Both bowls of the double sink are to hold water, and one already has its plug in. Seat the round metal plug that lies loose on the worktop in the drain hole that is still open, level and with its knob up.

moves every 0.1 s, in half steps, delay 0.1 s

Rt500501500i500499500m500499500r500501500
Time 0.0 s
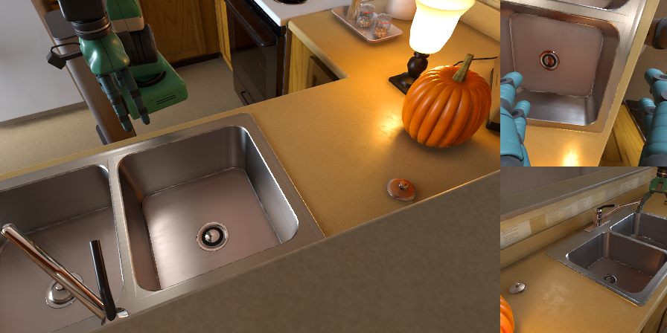C549 R434604385500600500447500585126t518426647i518574647m482574647r482426647e416534459

R513502500500498500500t500512500i500488500m500488500r500512500
R533504498497494499500
R559508496493488499500t500511499i500489499m500489499r500511499
R582510492491482500500t500507499i500490499m500490499r500510499
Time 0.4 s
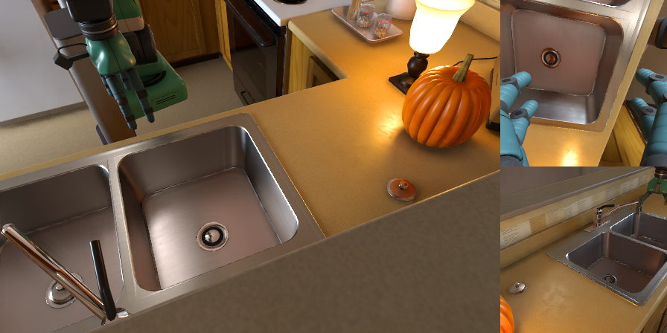C549 R438604385500600499444501583110t518437647i518563647m482563647r482437647e417534458

R602514491487474500500t500506500i500489500m500489500r500511500
R612516490484470500500t500505500i500488500m500488500r500512500
R609514491483468498500t500506500i500488500m500488500r500512500
R605512493483466498500t500507500i500488500m500488500r500512500
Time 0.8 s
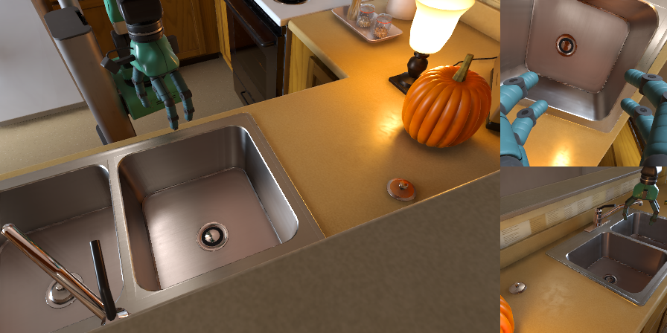C549 R458607383501599489431508571090t518445647i518550647m482550647r482450647e423535457

R600514492481464499500t500508500i500488500m500488500r500512500
R596512492481464499500t500509500i500488500m500488500r500512500
R589512493483466498500t500509500i500488500m500488500r500512500
R587510492483466498500t500509500i500490500m500490500r500510500
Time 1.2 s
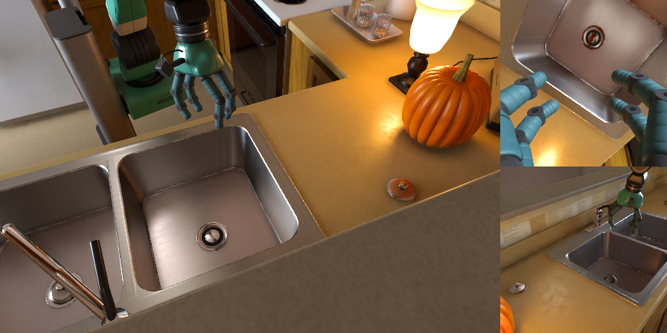C549 R479609381505597478415516551066t518454646i518536647m482536647r482464647e431537455

R585512493482466501500t500511500i500495500m500495500r500505500
R583512494482466501500t500512500i500496500m500496500r500504500
R581512495483466498500t500501500
R580510493483466498500t500508498i500485496m500485496r500515496
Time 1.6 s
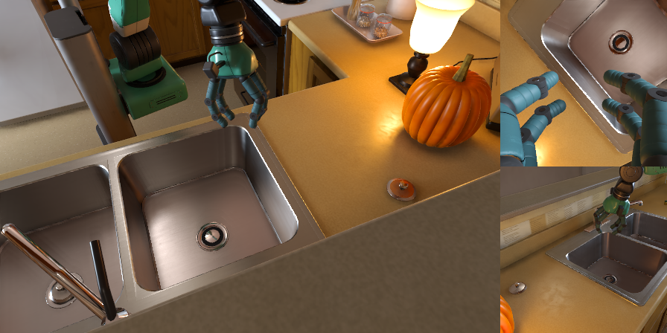C549 R496612379511594468406520527046t518467647i518529647m482529647r482471647e438539454

R578510492483466498500t500504500i500499500m500499500r500501500
R578512492481466499500t500512498i500487497m500487497r500513497
R578512492481466499500t500501501i500507502m500507502r500493502
R579510494481464499500
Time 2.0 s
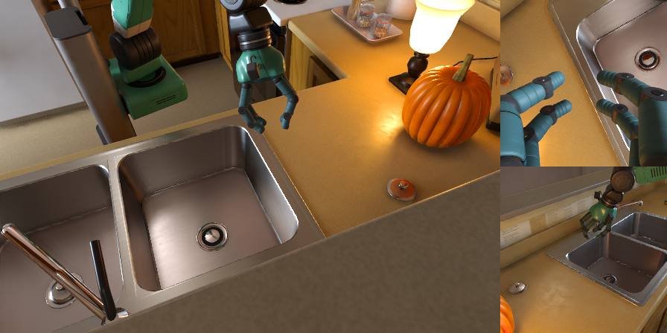C549 R512614378520590461403523502030t518475645i518520645m482520645r482480645e444542453

R579510494483464498500
R579510494483466498500
R578512492484466500500
R582512492482466501500
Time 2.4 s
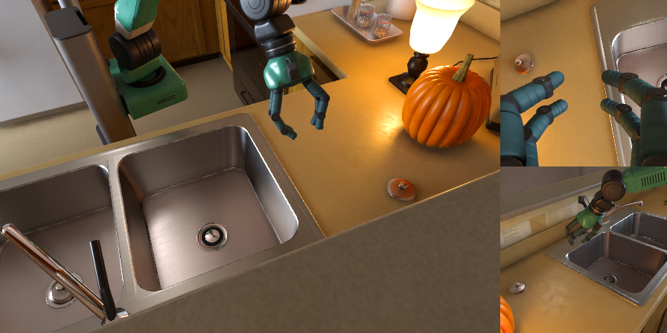C549 R528615376531585457406522475040t518472647i518528647m482528647r482472647e451546451

R582512492481466499500
R584512491481466499500
R586512490483464498500
R588514491483464498500
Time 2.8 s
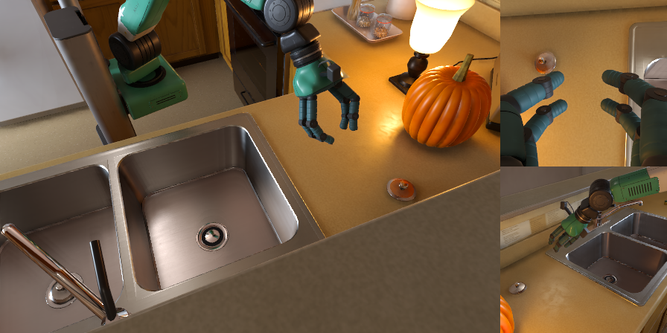C549 R545618374541579455414517451040t518472647i518528647m482528647r482472647e459552448

R593516491483466498500
R595518490481466499500
R597528486482466501500
R601538484484466500500
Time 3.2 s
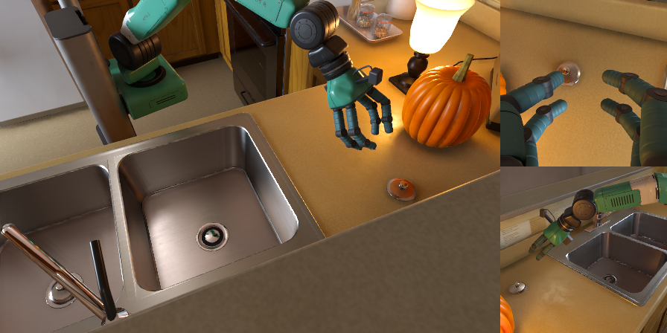C549 R564621372552574457429510430040t518472647i518528647m482528647r482472647e469562443

R593552484486470499500
R582564483485472497500
R558564485487478498500
R536554487492486498500
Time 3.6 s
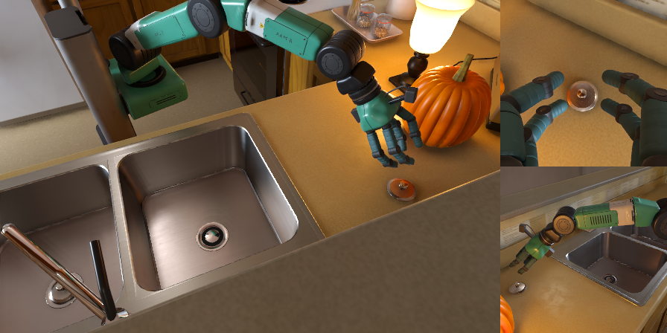C549 R582632369561570461445502417040t518472647i518528647m482528647r482472647e481581437

R519534492496492497500
R507516496
hold
hold
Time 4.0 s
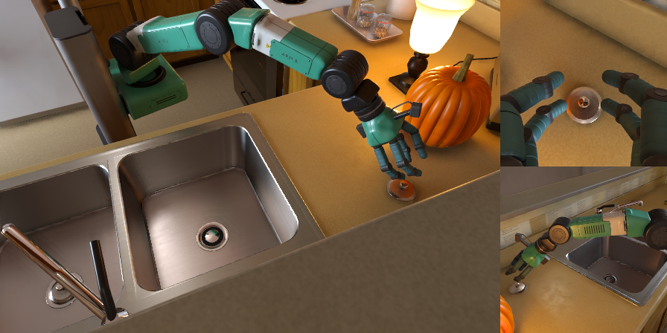C549 R586638368563568463449500414040t518472647i518528647m482528647r482472647e484590434

hold
R504510498t500505500i500495500m500495500r500505500
R506522499
R510536497t500501500i500498500m500498500r500502500
R513542495498500501500t500504499i500492498m500492498r500508498
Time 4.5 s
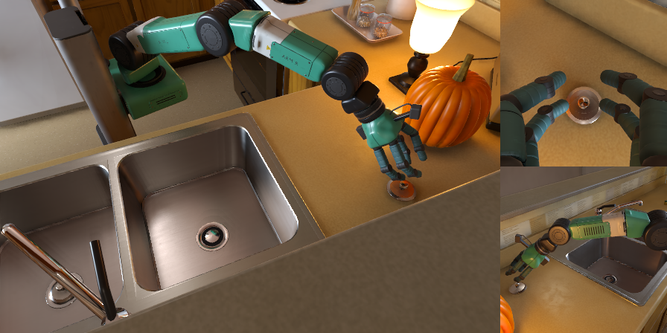C549 R586640368563568463449500414034t518475647i518525647m482525647r482475647e485591434

R512546493t500501500i500499500m500499500r500501500
R512544496
R507534496
R504522498
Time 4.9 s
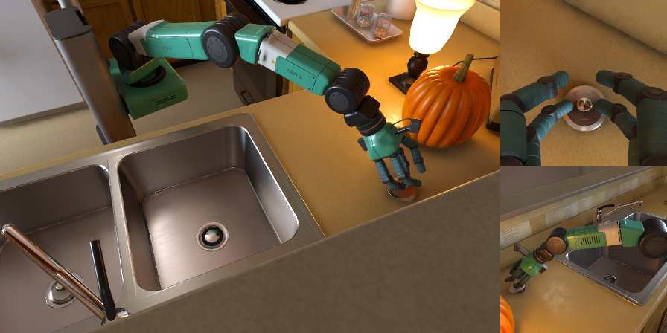C549 R589649367563568463449500414029t518477646i518522646m482522646r482478646e487599433

R501514497
hold
R500500500
hold
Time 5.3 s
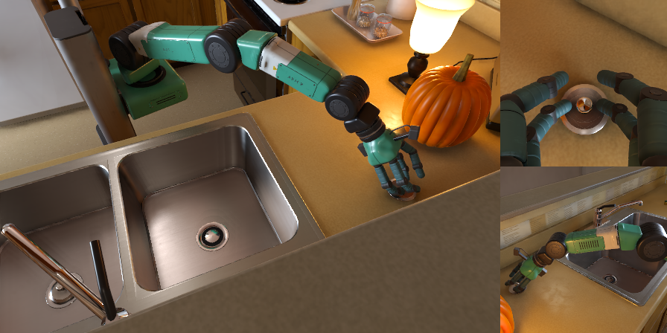C549 R589652367563568462449499414030t518477646i518523647m482523647r482477647e488601432

hold
Rt500505500i500495500m500495500r500505500
R500502500
Rt500505500i500495500m500495500r500505500
Rt500505500i500495500m500495500r500505500
Rt500505500i500495500m500495500r500505500
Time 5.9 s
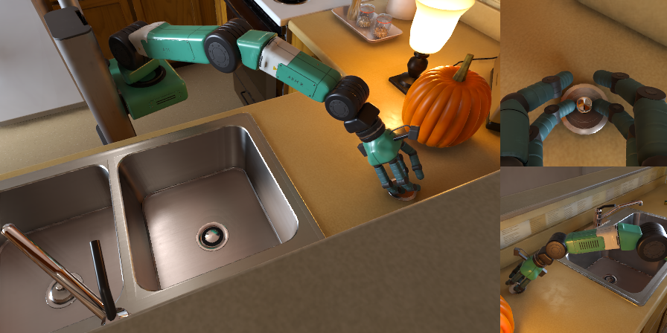C549 R589652367563568462449499414020t518482646i518518647m482518647r482482647e488601432

Rt500505500i500495500m500499500r500502500
Rt500505500i500495500r500500499
Rt500505500i500495500m500500499r500500499
Rt500505500i500495500
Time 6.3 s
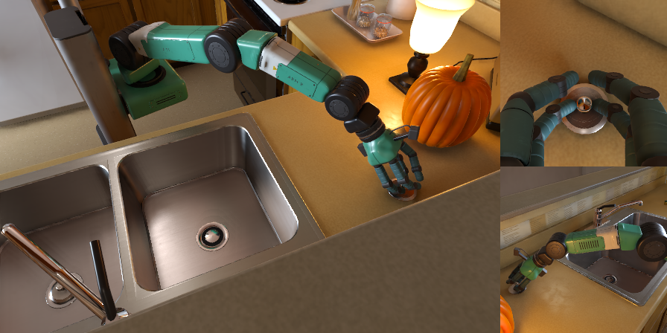C549 R589652367563568462449499414008t518488646i518512647m482518647r482483647e488601432

Rt500505500i500494500
Rt500505500i500494500
R497490499t500501499i500497498m500496499r500503499
R491472500t500504497i500493496m500491497r500509497
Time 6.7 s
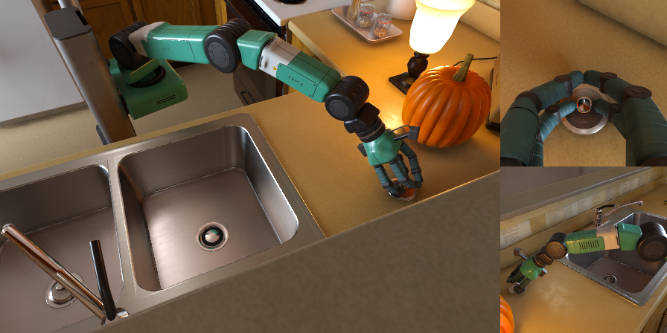C549 R589652367563568462449499414000t518494647i518507647m482518647r482482647e488601432

R474450498t500503497i500494496r500508497
R453434498t500501499i500497498m500495498r500505498
R429438495r500504499
R404458495501500502500
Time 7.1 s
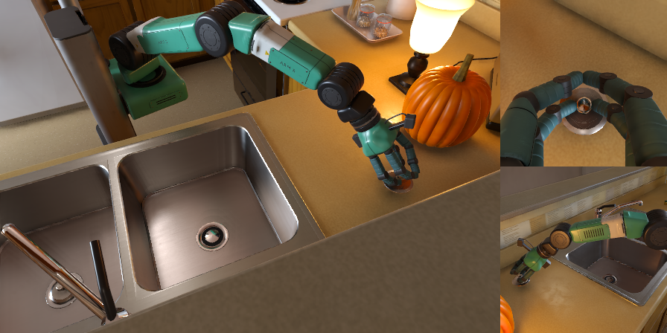C549 R583642366563568462449499414000t518493645i518506646m482517646r482484646e484591433

R388482494
R383494493
R385500494
R392502494
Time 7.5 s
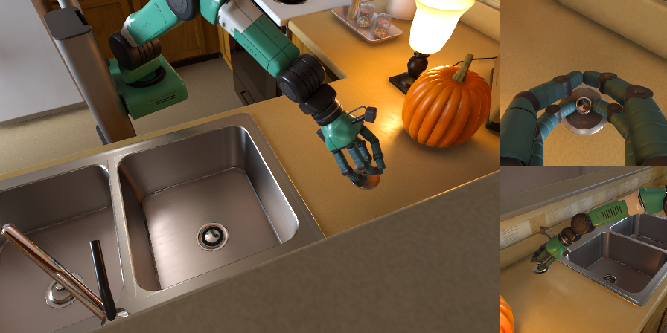C549 R561638365563568462449499414000t518493646i518506645m482516646r482483646e470570435

R398500496
R401500494
R399502493503500501500
R392502494
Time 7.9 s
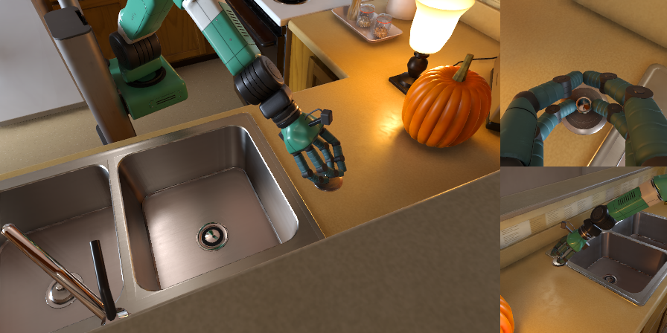C549 R541638364563568462449500414000t518493646i518506645m482516646r482483646e458558435

R386500495
R384500494500500500500
R384506494
R384514492
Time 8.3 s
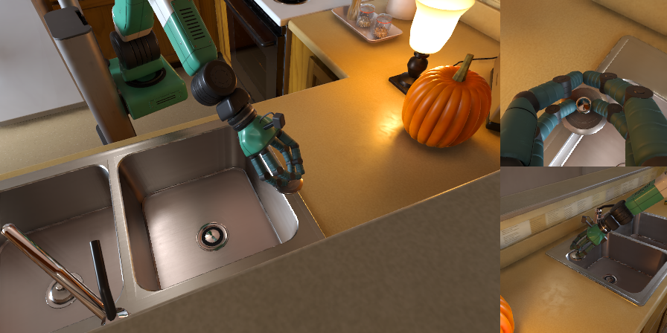C549 R517638362563568463449500414000t518493646i518506645m482516646r482483646e445551436

R388524494
R390538493
R398554496
R411570495
